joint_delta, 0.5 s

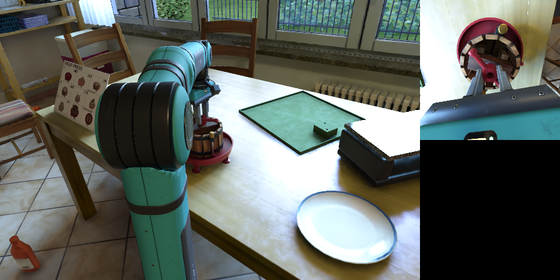R joints -52 0 101 0 79 -57, 427 464 948, 0 0 -100, -95 -31 0, 29. Camera -28 -317 1431, 44 72 -54, 83 -56 -6

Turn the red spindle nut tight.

R500502503500496625489
